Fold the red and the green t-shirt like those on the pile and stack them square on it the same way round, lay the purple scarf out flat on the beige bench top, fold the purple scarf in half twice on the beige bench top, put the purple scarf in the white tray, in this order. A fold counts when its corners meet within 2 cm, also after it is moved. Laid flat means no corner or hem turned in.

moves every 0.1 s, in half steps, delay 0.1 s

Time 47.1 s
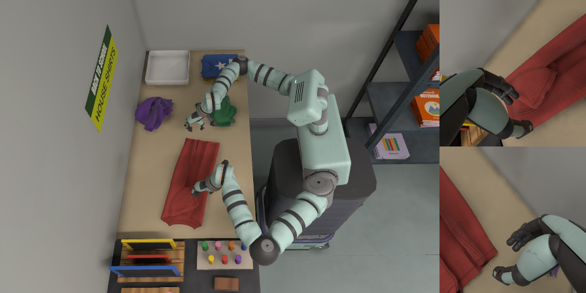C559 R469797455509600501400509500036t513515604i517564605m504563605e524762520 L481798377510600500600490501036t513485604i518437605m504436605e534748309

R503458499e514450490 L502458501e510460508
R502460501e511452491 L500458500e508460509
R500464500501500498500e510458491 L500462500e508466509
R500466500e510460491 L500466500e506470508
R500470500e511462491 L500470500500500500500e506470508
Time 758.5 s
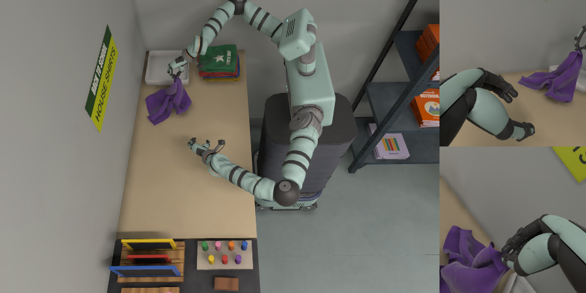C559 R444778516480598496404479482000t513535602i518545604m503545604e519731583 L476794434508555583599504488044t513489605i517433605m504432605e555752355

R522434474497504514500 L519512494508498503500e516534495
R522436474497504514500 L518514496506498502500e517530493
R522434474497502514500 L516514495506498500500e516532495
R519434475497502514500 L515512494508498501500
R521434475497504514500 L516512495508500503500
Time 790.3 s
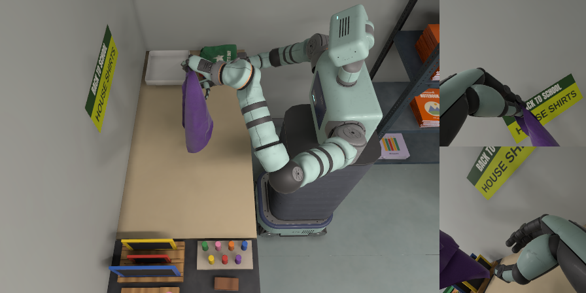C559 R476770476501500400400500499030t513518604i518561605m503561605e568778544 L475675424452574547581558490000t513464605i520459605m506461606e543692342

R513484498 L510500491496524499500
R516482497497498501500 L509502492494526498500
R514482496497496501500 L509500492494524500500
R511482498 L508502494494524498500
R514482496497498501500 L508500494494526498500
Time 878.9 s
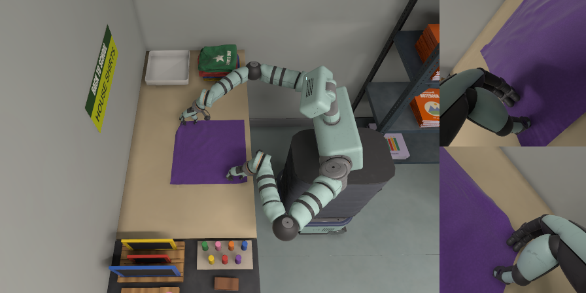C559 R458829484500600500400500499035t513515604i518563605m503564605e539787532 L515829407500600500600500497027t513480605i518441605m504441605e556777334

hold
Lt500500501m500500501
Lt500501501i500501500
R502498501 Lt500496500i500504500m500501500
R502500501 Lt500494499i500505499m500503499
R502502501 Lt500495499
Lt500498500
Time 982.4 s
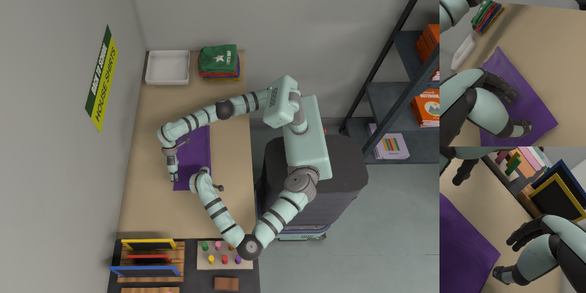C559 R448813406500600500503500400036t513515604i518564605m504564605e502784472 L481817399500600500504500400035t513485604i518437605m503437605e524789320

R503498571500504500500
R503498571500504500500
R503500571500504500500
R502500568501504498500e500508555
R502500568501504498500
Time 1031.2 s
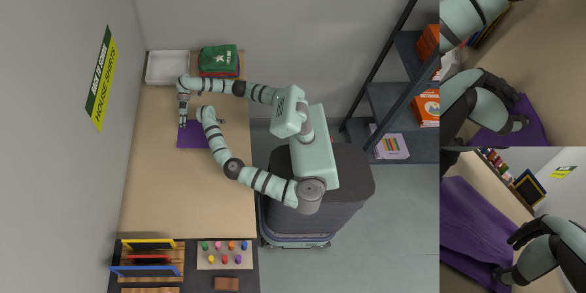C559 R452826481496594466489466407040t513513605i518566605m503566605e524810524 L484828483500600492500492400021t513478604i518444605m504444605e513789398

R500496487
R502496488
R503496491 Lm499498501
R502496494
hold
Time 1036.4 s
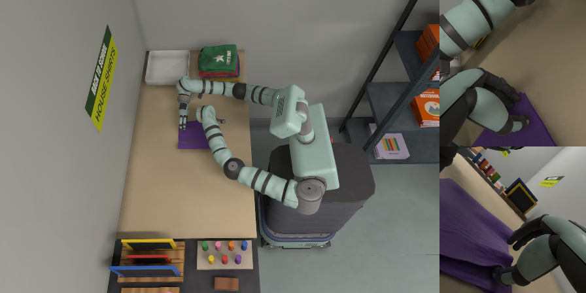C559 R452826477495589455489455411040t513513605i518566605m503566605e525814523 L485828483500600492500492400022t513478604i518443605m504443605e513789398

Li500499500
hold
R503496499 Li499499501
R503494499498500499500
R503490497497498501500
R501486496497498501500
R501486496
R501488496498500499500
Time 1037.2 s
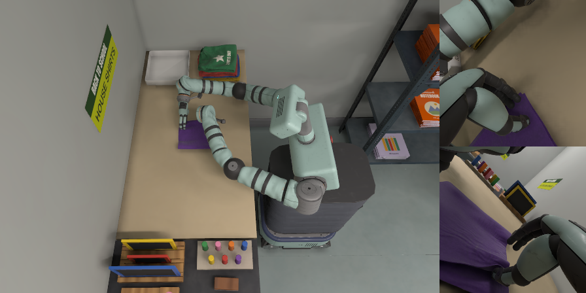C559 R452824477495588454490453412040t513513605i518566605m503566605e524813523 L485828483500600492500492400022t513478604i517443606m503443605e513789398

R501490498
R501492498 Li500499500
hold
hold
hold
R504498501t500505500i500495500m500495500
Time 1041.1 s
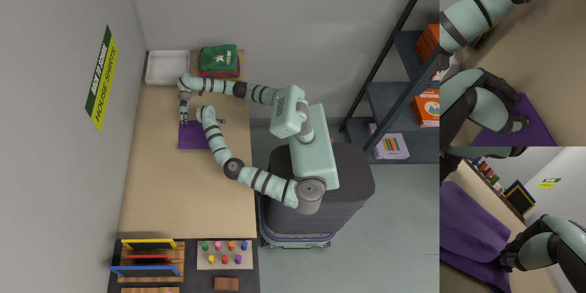C559 R452824481494589454490454412000t514533605i518539604m504540606e525813524 L484828483500600492500492400022t513478604i518443605m504443605e513789398

R501496509506500500500
R501496509507500498500
R501494511507500498500
R499496510
R499498510504500499500 Li499499500m499498501
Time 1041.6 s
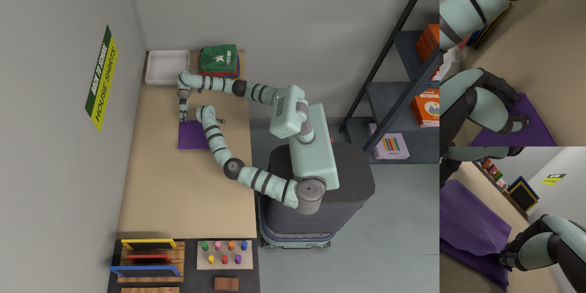C559 R452824485495591459489459410000t514533605i518539604m504540606e524810525 L485828483500600492500492400022t513478604i518443605m504443605e513789398

R501498509506500500500
R501496509506498500500 Li499499501
R499496508504498499500 Li500499501
R499498508504500499500 L501502496
R501500509506500500500 Lm500498501
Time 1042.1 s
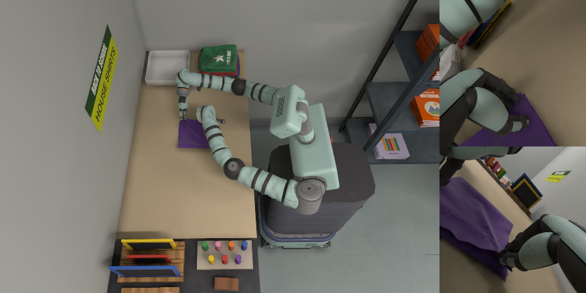C559 R451824488496593463490463408000t514533605i518539604m504540606e523808525 L485828483500600492500492400022t513478604i517444606m503443605e513789398

R501500509504498499500
R500498506503498499500 Lm501498501
hold
R503498499502500501500
hold
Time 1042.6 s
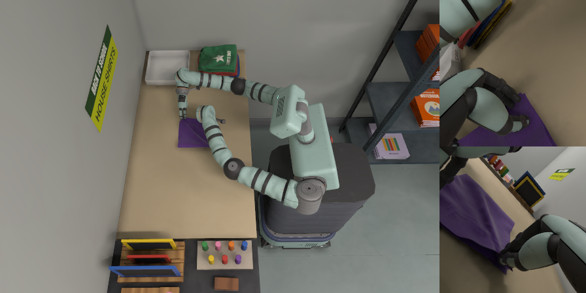C559 R451825490497594465491465407000t514533605i518539604m504540606e523806524 L485828483500600492500492400022t513478604i517444606m504443605e513789398

Li501498500
hold
R501498498
R501500498498500499500
R501504498496500501500 Li500499500
R501506498 Lm499498501
R501504498497502501500
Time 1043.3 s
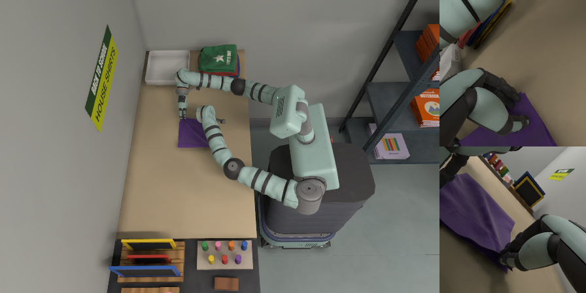C559 R451826490497593464491464407000t514533605i518539604m504540606e523807524 L484828483500600492500492400022t513478604i518443605m504443605e513789398

R501500498
hold
R503498499
hold
Li500499501
hold
Rt501517493i499492496m500496497
R501496496t500501497i500506500m500510500
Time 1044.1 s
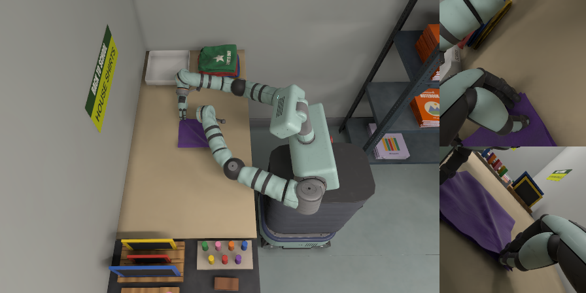C559 R450827490496593463490463408000t514533605i518539605m503540606e523808524 L485828483500600492500492400022t513478604i518443606m503443605e513789398

R501496496498498499500t499486500i500518501m500518499 Li500499500m500498501
R501496496t498482500i499522502
R501496496500500500500t500482500i499519500m500513499
R503496497t500492500i499509500m500507500
R503496497t500498500i499502499
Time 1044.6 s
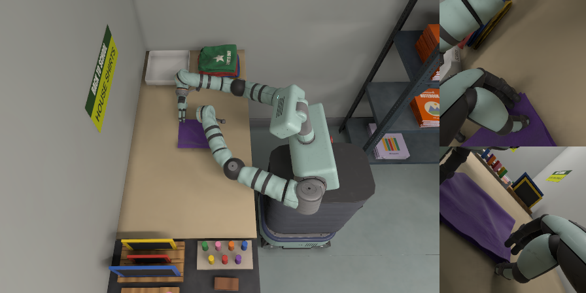C559 R450827489497593463491462408029t513518604i518561606m503558605e522808523 L485828483500600492500492400022t513478604i518443605m503443605e513789398

R501496496
R501496496t500501500i500499500 Lm501498501
R501496496
hold
R503496497 Lm500498501
hold
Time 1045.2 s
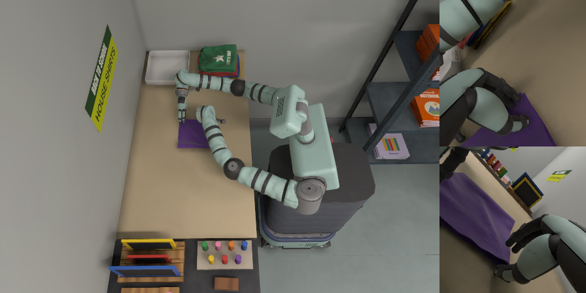C559 R450826489496593463491462408030t513518604i518561605m503560605e522808523 L484828483500600492500492400022t513478604i518443605m504443605e513789398

R503496499
hold
R502496505 Li499498500
R504496514
R505494516 Lm499498501
R506492515504500501500
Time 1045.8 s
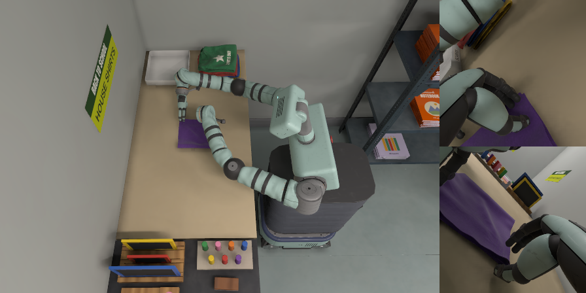C559 R450826491496593462491462408030t513518604i518561605m503560605e522807524 L484828483500600492500492400022t513478604i517443605m504443605e513789398

R505486504511502499500
R504480495518502498500
R503472491520504496500 Li501499500
R505470487522504497500 Li501499501
R505472485520504498500
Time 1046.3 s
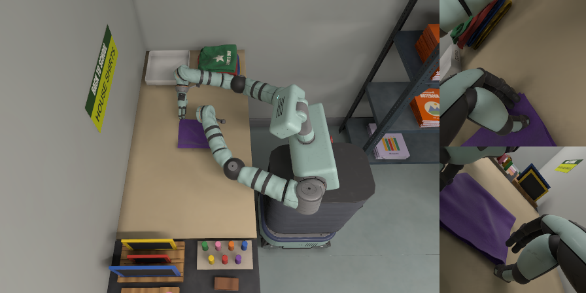C559 R451821491497597478488478403030t513518604i518561605m503560605e522802526 L485828483500600492500492400022t513478604i517443605m503443605e513789398

R503476484518504498500 Lm500497501
R504480482516506497500
R505480480515506499500
R506482477513506498500
R505484474513506498500 Lm500498501
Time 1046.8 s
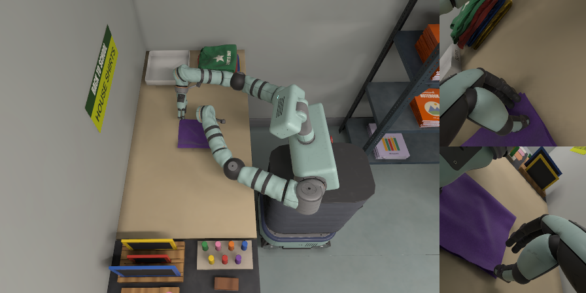C559 R452816487498600492483492402030t513518604i518561605m503560605e521799526 L485828483500600492500492400022t513478604i518443606m503443605e513789398

R504488476511504498500
R504492482509502499500
R503494491
R501496496
Li501500500m501498501
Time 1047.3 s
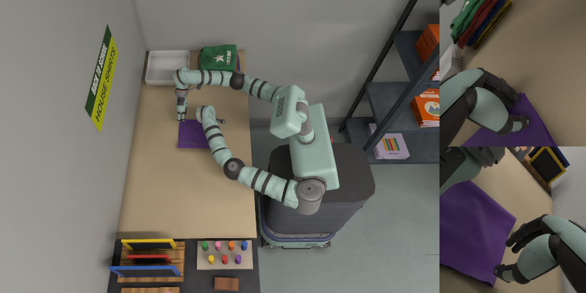C559 R452815483500600500480500402030t513518604i518561605m503560605e520796525 L485828483500600492500492400022t513478604i518443606m503443605e513789398

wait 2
L504474495i500499500m500498501
L503450492
L503444491500498500500m499500500
L503446484500494500500i499500500m499501499
L503458472502488501500m500502499
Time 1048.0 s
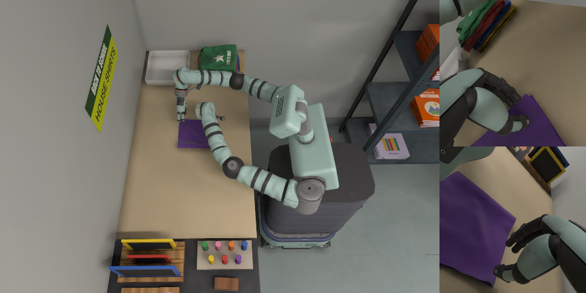C559 R452815483500600500480500402030t513518604i518561605m503560605e520796525 L484821482500600492501492400023t513478604i518443606m504442606e512784397

L503472459504484501500
L502480444502482501500m500501500
L502482431502482501500
L506486420502484501500
L507488411502484501500
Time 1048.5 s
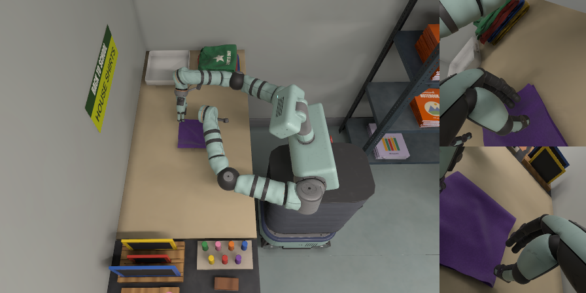C559 R452815483500600500480500402030t513518604i518561605m503560605e520796525 L485813470500600494516494401022t513478604i517443606m504443605e506781381

L505488405503482499500
L503488398503482499500
L504490394503482499500
L505490392501482498500
L505490392500484500500
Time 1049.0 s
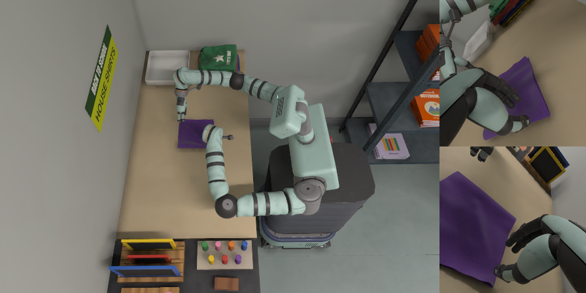C559 R452815483500600500480500402030t513518604i518561605m503560605e520796525 L486810441500600497534498406022t513478604i517443606m503443605e507780346

L506488394502484501500
L506488396503482499500
L504486400501482498500
L504486408500480500500
L504484413500478500500
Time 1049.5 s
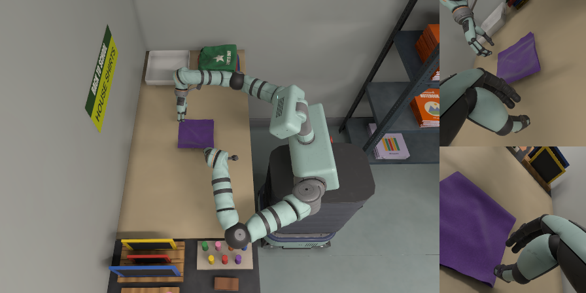C559 R452815483500600500480500402030t513518604i518561605m503560605e520796525 L487808413500600499549500413022t513478604i517443606m503443605e518778321

L506482415499474497500
L507480418498472499500
L507480418500472500500
L507480418500474500500
L507480418498474499500
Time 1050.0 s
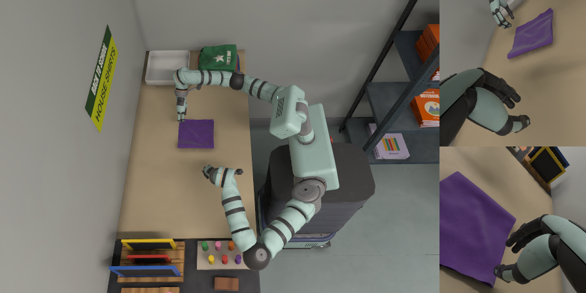C559 R452815483500600500480500402030t513518604i518561605m503560605e520796525 L488804392500600500568500427022t513478604i517443606m503443605e531773307

L508482420498474499500
L507484437500478500500
L504486457500486500500
L503492480499494497500
hold
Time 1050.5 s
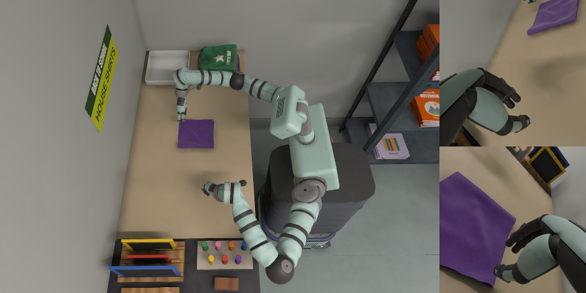C559 R452815483500600500480500402030t513518604i518561605m503560605e520796525 L490800374500600500582500442022t513478604i517443606m503443605e547768297

L502498501
hold
hold
hold
L501498503
hold
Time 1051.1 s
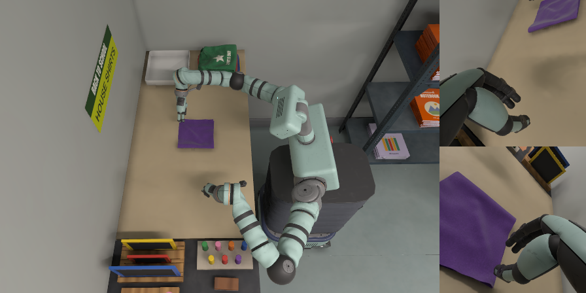C559 R452815483500600500480500402030t513518604i518561605m503560605e520796525 L490800373501600499582499443022t513478604i517443606m503443605e547767297

L501498503
hold
hold
hold
R509496486500498500500t500497500i500503500m500503500
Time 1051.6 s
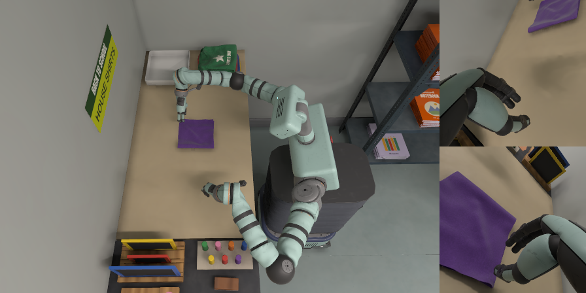C559 R452815483500600500480500402030t513518604i518561605m503560605e520796525 L490800373501600499582499443022t513478604i517443606m503443605e547768298

R518496472500494500500
R524498462500490500500
R526500454501488498500
R528500450501488498500
R528502450500488500500
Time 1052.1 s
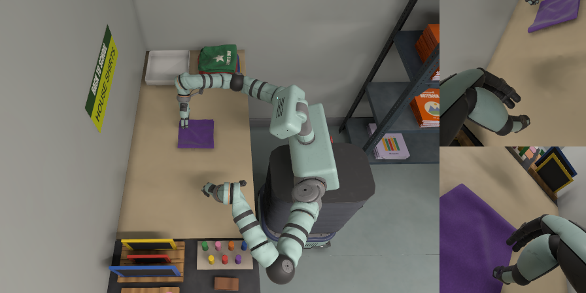C559 R457815474500600500488500401036t513515604i518564605m503563605e519797524 L490800373501600499582499443022t513478604i517443606m503443605e547768298

R528506450500490500500
R528510450498490499500
R527514452498490499500
R525518458500492500500
R522528467500494500500
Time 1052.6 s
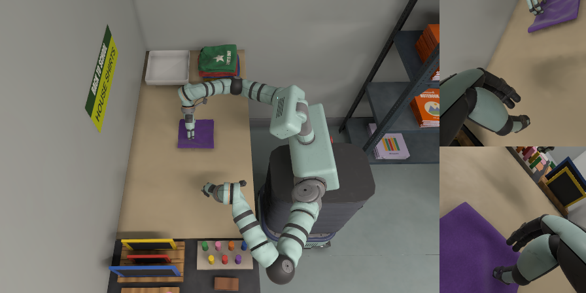C559 R464818460500600500498500400036t513515604i518564605m503563605e518801521 L490800373501600499582499443022t513478604i517443606m503443605e547768298

R517538476 L502496501
R511536487498498499500
R505526498
R502512501
hold
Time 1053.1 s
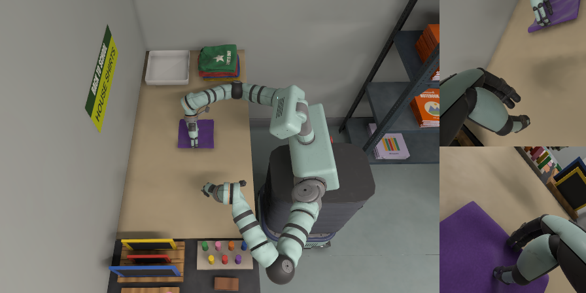C559 R467828456501600500500500400036t513515604i518564605m503563605e519807519 L490800373501600499582499443022t513478604i517443606m503443605e547768298

hold
hold
hold
R501496503
hold
R501498503
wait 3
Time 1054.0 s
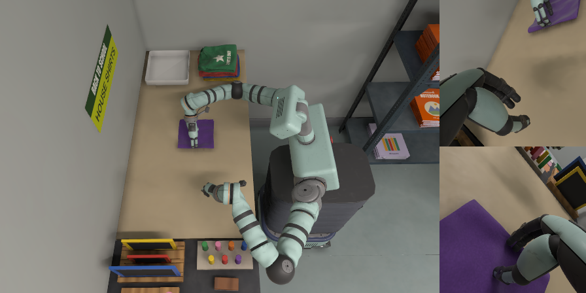C559 R467828456501600500500500400036t513515604i518564605m503563605e519807519 L490800373501600499582499443022t513478604i517443606m503443605e547768298

hold
R502498501
R502500501
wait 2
R502500501
hold
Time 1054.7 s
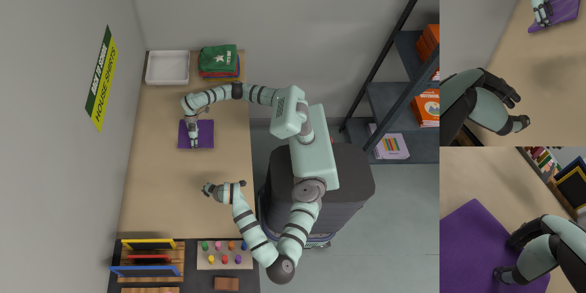C559 R466828456501600500500500400036t513515604i518564605m503563605e519808519 L490800373501600499582499443022t513478604i517443606m503443605e547768298

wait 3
R504500501t500506500i500495500m500495500
R502500505
R502500507i500495500m500495500
R502500507t500505500i500495500m500495500
R502500507t500504500i500495500m500495500
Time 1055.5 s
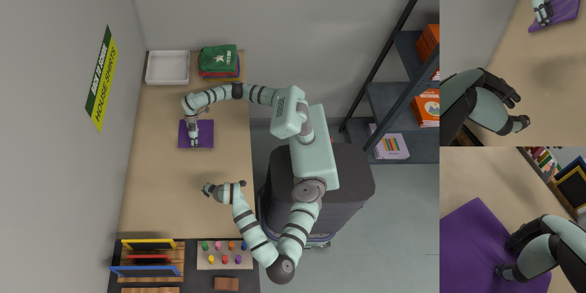C559 R467829456501600500500500400027t513520605i518559605m503559605e520808520 L490800373501600499582499443022t513478604i517443606m503443605e547768298

R502500507t500504500i500495500m500495500
R502500507t500504500i500494500m500495500
R502502507t500505500i500494500m500495500
R502502507t500505500i500494500m500495500
R501502509t500505500i500493500m500494500
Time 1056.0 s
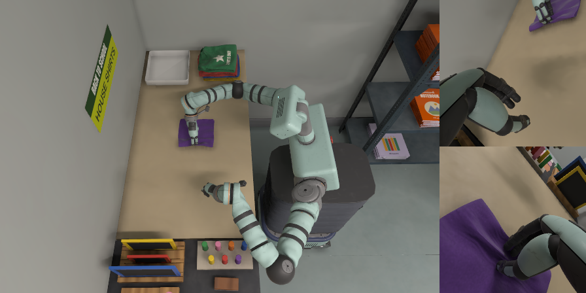C559 R467829458500600500500500400015t513525605i518552606m503553606e520808521 L490800373501600499582499443022t513478604i517443606m503443605e547768298

R501502509t500506500i500493500m500494500
R502502507t500506499i500493499m500498499
R502500507t500506499i500492498
Rt500506500i500492498
hold
